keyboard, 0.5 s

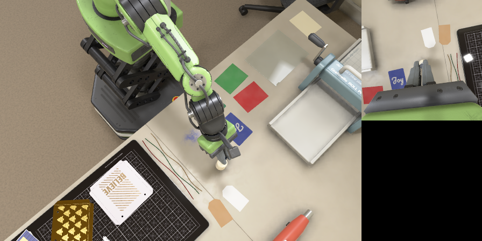R 128 862 200, 29 90 -33, -75 0 -66, 10. Camera 969, 0 94 34, 100 0 0

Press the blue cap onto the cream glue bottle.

> d1 f14 s2 x10
